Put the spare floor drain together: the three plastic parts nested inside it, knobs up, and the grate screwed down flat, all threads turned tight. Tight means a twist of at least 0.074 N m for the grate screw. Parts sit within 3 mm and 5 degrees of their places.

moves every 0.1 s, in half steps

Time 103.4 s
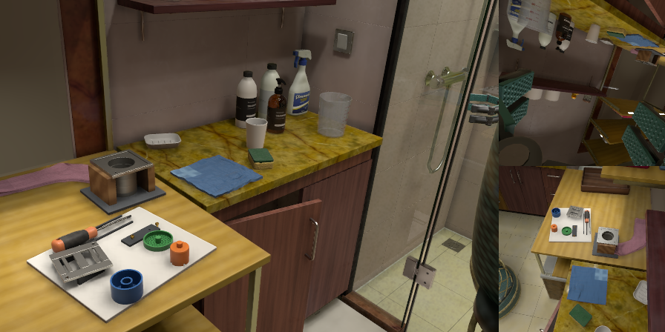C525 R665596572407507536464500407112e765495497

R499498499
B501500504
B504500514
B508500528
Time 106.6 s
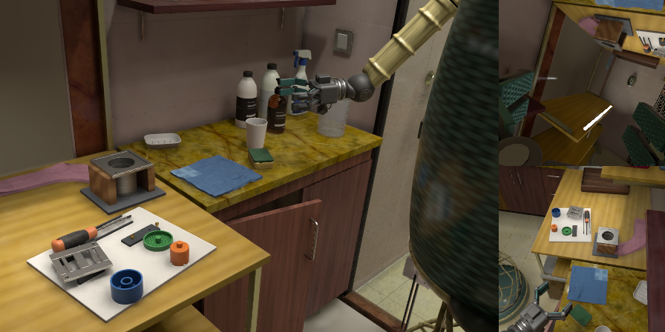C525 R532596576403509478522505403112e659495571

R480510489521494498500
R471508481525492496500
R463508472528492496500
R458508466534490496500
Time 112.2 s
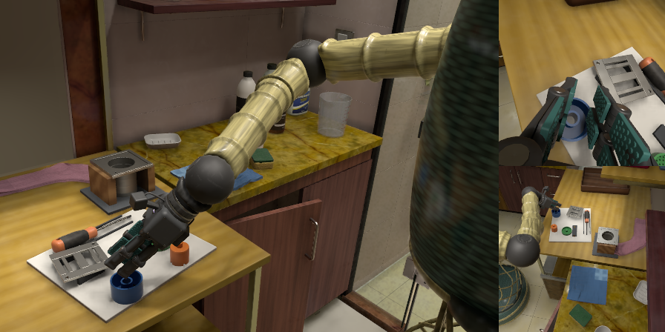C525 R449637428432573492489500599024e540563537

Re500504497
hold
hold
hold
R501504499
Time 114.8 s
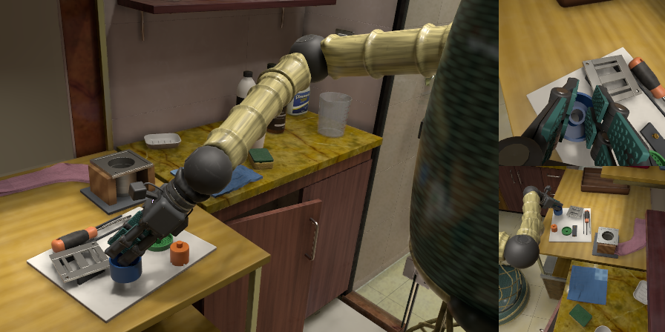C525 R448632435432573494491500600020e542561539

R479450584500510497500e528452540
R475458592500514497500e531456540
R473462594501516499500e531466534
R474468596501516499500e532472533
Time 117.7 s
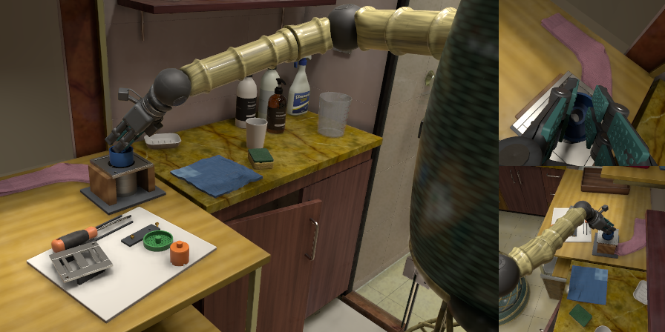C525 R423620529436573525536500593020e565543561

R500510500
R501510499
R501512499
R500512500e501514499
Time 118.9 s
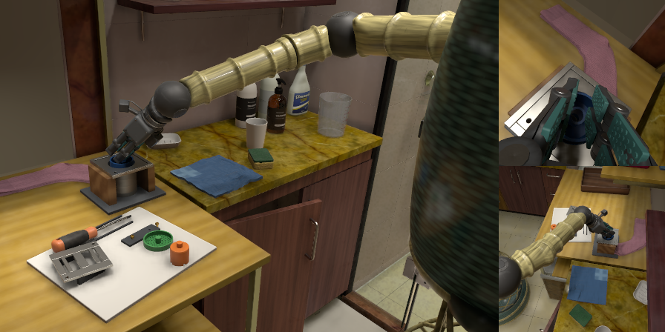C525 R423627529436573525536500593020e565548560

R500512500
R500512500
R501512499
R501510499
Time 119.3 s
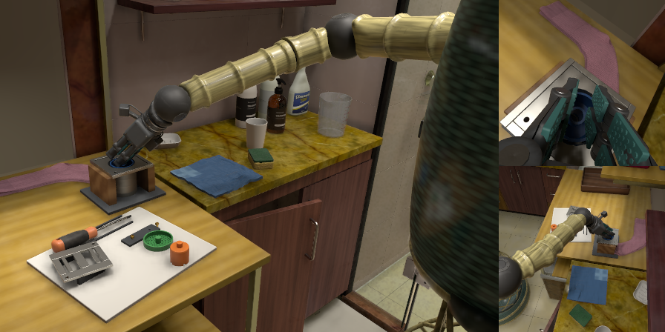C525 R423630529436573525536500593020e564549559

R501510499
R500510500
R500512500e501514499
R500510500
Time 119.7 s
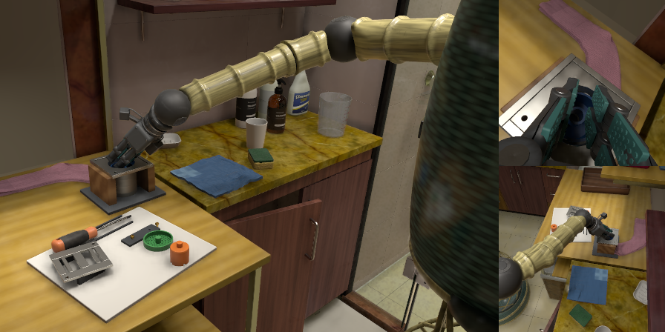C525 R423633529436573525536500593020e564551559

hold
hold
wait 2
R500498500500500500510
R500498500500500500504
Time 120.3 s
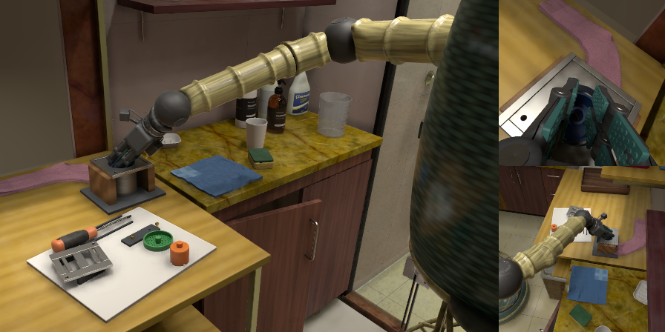C525 R423633529436573525536500593021e564551559

hold
hold
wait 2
R500488497
R500474497
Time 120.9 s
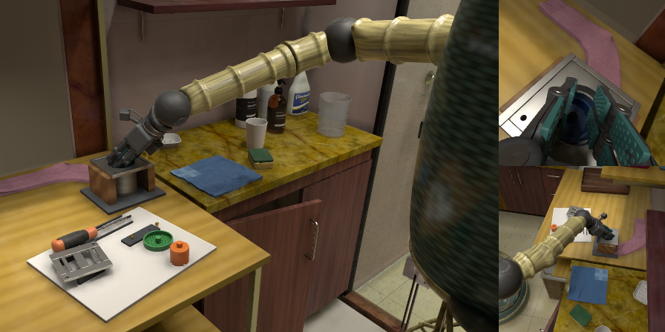C525 R423632529436573525536500593024e564551559

R503456497
R509448490500500500497e506474508
R523454467e515482511
R536466441500496500500e512490508
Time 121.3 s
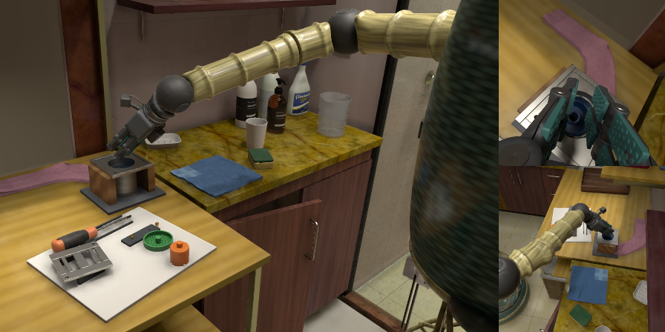C525 R425623527436573525536500593021e566546561

R548480422499492499500e516494509
R555492414499490499500e514498508
R559500410501488499500e513504507
R556504410501486499500e507502504
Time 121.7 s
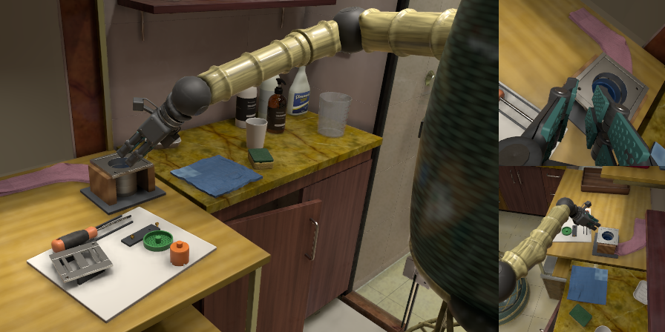C525 R437619508435573520529500596021e569545563

R557508409499486499500e504506501
R557510409499486499500e503510500
R557512409500486500500e500516497
R556512410500486500500e498520496
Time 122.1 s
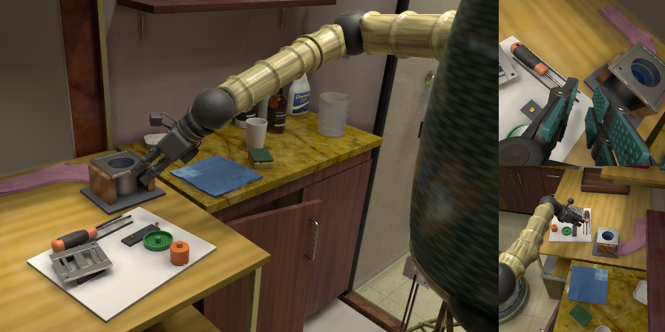C525 R449621489433573513519500598021e570547563

R556516410500486500500e494520495
R555520411500486500500e490524491
R555524411500488500500e487530488
R555526417500490500500e485536484
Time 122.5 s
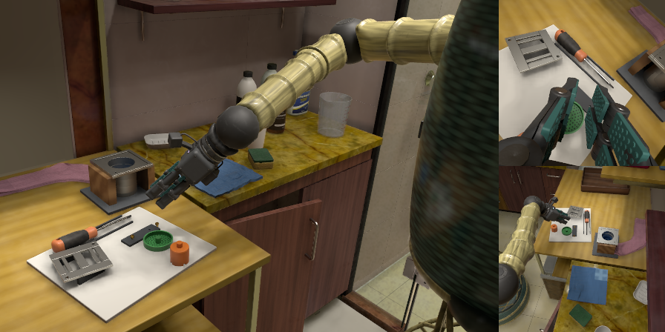C525 R462625470432573507510500600021e568553561

R549536426500492500500e485540484
R537540439500494500500e484542479
R523538461
R511528483
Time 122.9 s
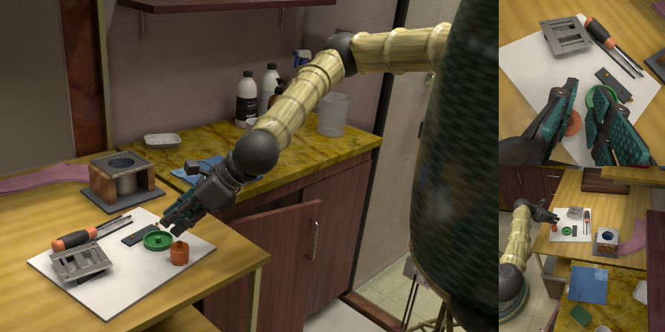C525 R470633457432573504505499600021e565561557

R504516496
R501504499
hold
hold
hold
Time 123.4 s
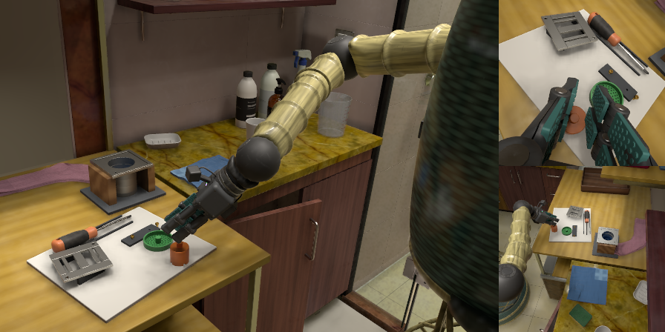C525 R471635456432573504505500600021e565562556

hold
R500502500
R500508500
R500512500
R501512499
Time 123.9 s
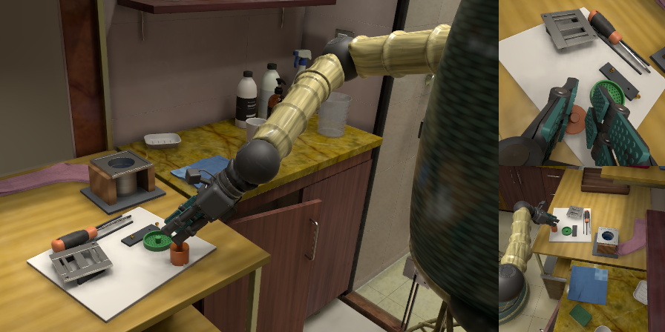C525 R471637456432573504505500600021e565563556

R501510499
R500510500
R500508500
hold
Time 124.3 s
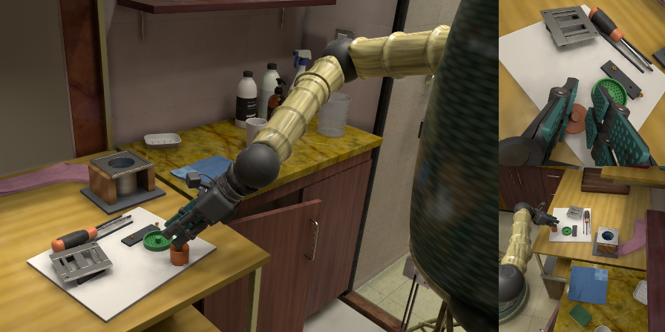C525 R471638456432573504505500600021e565564556

hold
R500500500500500500479
hold
hold
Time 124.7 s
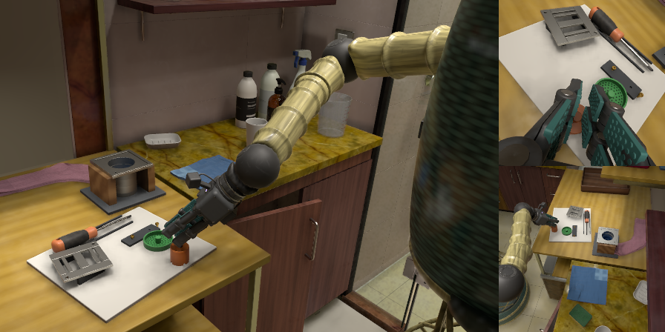C525 R471638456432573504505500600012e565564556

hold
hold
hold
R500486500e504498504
R497470506
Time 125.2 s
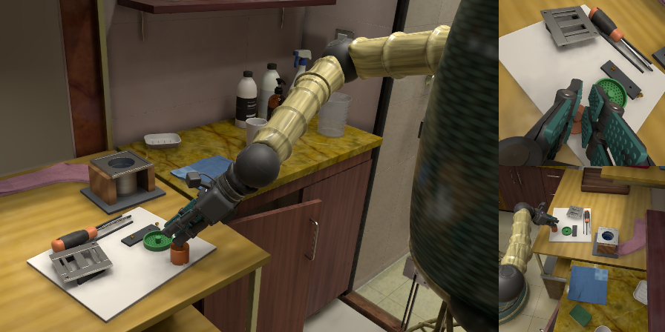C525 R471637456432573504505500600012e565564556

R485452522500502500500
R470440541499504499500e508450518
R459440563499508499500e516448523
R449446578500510500500e518450522
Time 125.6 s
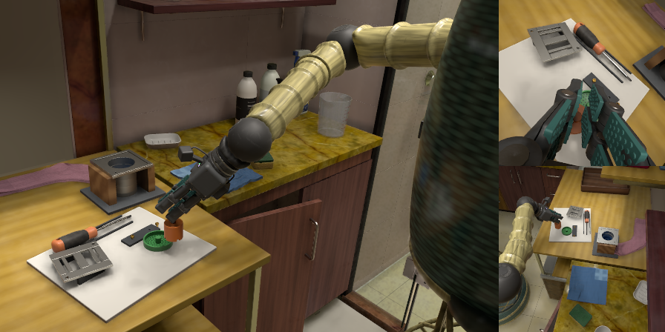C525 R466628463432574505507500600012e567555560

R444452584500512500500e515456516
R443458586500514500500e510460512
R443464589500514500500e510470509
R443468589500514500500e509476508
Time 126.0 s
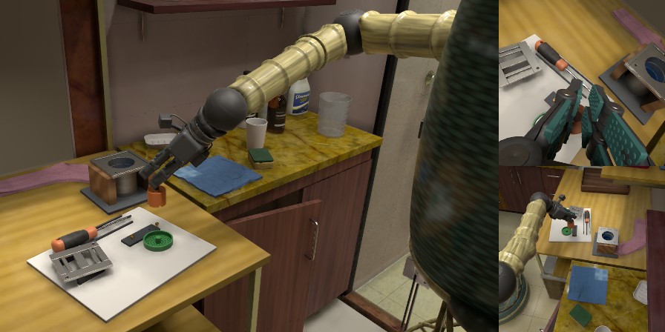C525 R453617484434574512518500598012e570546563

R441470590500514500500e502472504
R441474590500514500500e500478503
R440474592501514501500e497484500
R440478592501514501500e491484498
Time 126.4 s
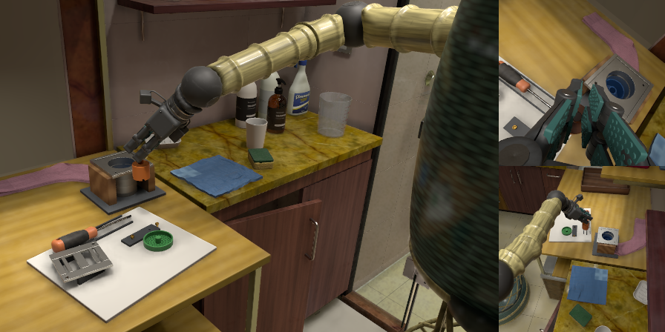C525 R441612501435574517527501596012e570541564

R441484590501512501500e490486496
R441490590501512501500e487494493
R445502583501508501500e486500492
R455518570501506501500e490510493
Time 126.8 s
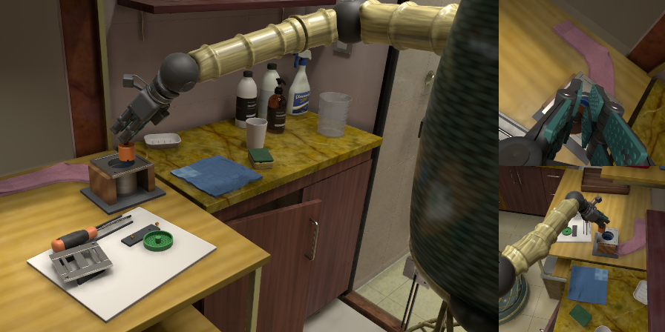C525 R427610523437574524535500594012e567539562

R471526546
R487526520
R497516503
hold
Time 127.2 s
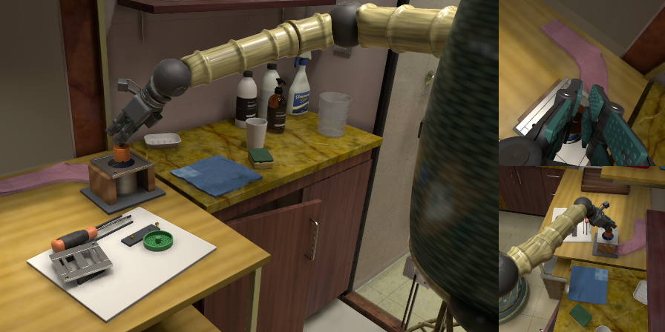C525 R423615529437573525537500593012e566542561

hold
hold
R501508499
R500516497
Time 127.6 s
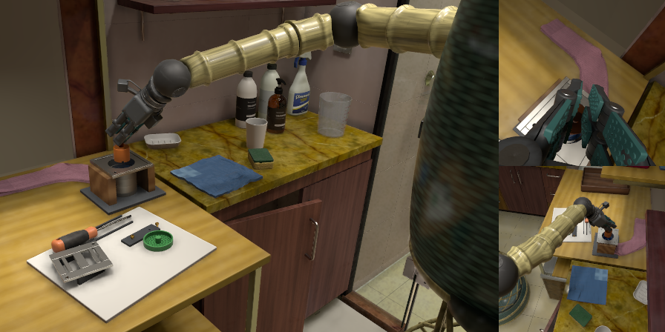C525 R423615529437573525537500593012e566542561

R499530499
R499540499
R499550499e495530493
R499552499e498536493
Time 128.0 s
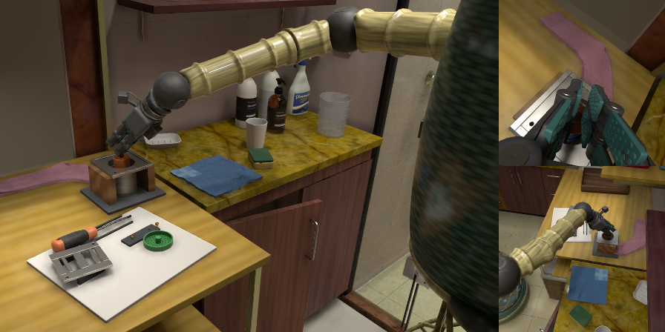C525 R423623529437573525537500593012e565546560

R501552499e498534493
R500546500e500528494
R501534499
R500520500
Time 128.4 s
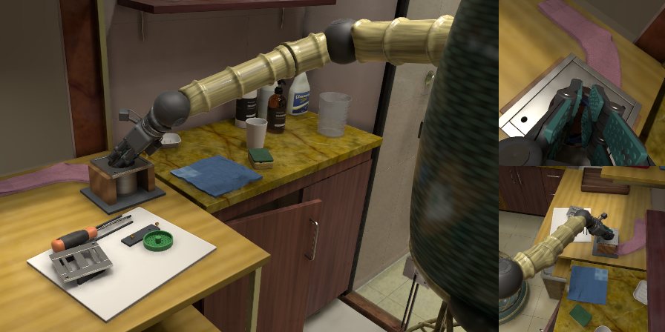C525 R423633529436573525537500593012e564552559

R500508500
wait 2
R501498499500500500510
R501498499500500500504
R500498500
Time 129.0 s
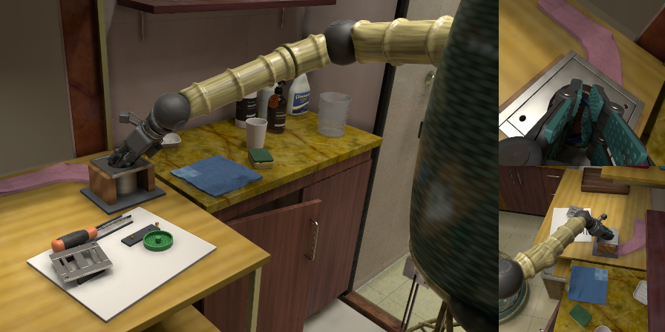C525 R423634529436573525537500593012e564553559

hold
hold
hold
hold
hold
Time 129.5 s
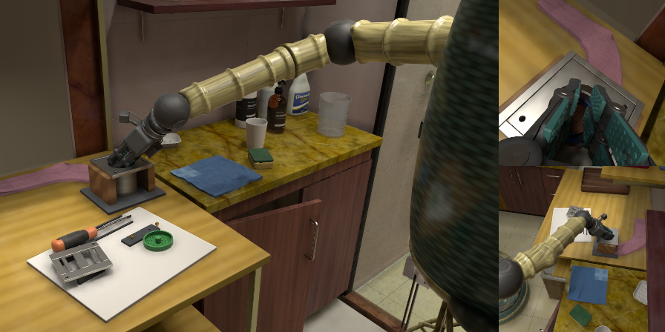C525 R423634529437573525537500593016e564553559

R499488499
R500474497
R501456499
R505446494500500500505e506474508
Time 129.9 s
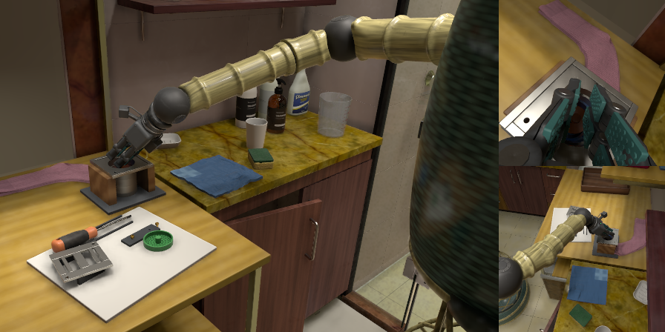C525 R423631529437573525537500593016e564549559

R515452475499498499500e510478509
R526468454498496496500e507482507
R537484433498494490500e499486501
R542500419498492487500e496490499
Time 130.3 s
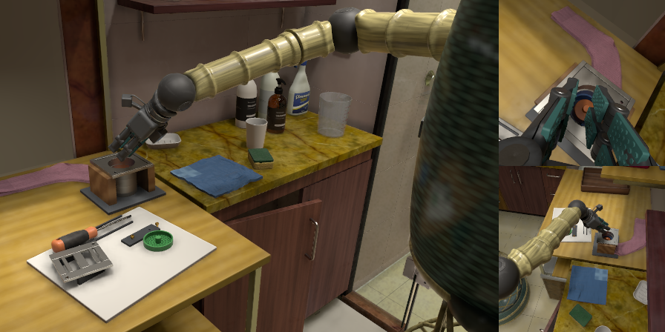C525 R428622520438575523534500594021e566545561

R546512412498490485500e488492495
R547518410497488483500e487494493
R548524413495488482500e486498492
R548526413494488483500e483502489
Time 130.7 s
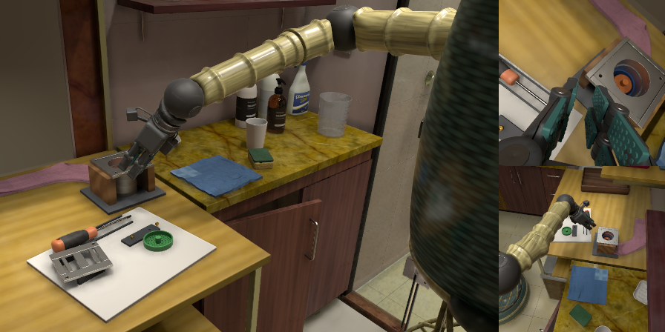C525 R438625501446582516526498596021e563544560

R546528415495488485500e481506488
R546532415495486485500e478508485
R545538416495488485500e475512483
R544542420495490485500e478520482
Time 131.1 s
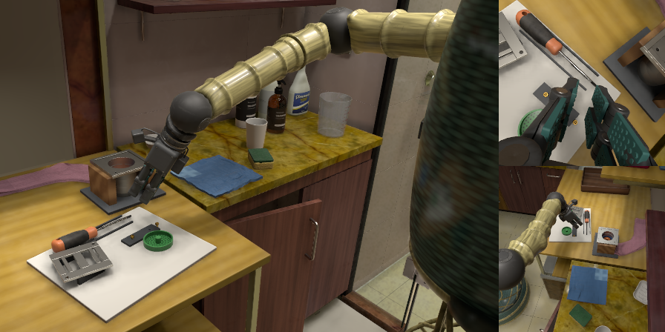C525 R447630486453588510518499598021e559546557

R538548432497492489500e481528482
R530550446497494494500e485532484
R517542470e491526489
R507530487e495518493
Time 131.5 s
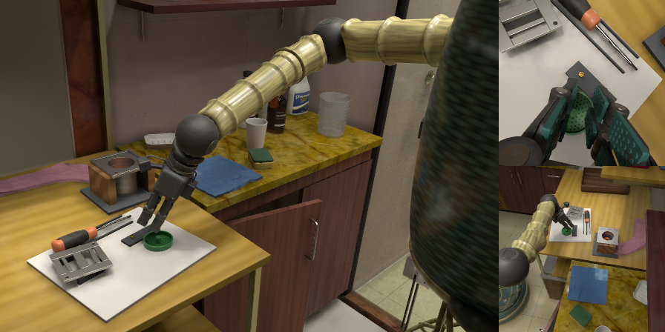C525 R455642472458591505513500599021e556552554

R501514496e498510496
R501504499
hold
hold
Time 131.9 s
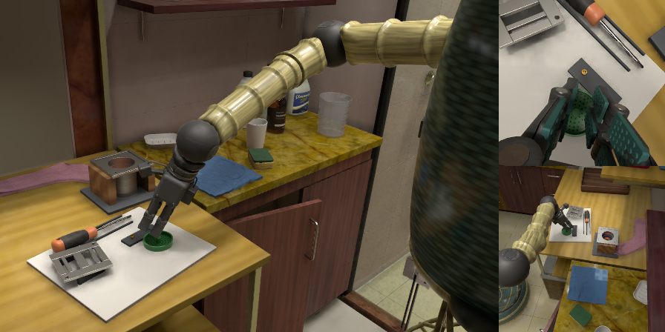C525 R455643471458591505513501599021e556553553

hold
R500504500
R500508500
R499512499
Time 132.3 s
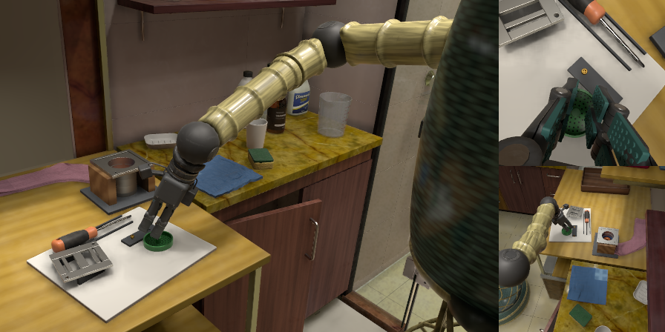C525 R455645472458591505513501599021e556554553

R499512499
R500512500
R500510500
R500510500
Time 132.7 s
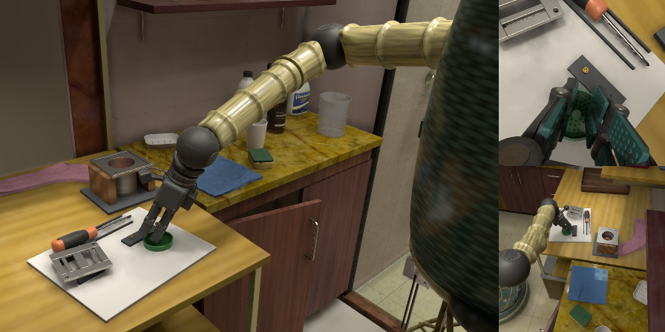C525 R455647471458591505513501599021e556555553

hold
hold
R500498500501500499479
hold
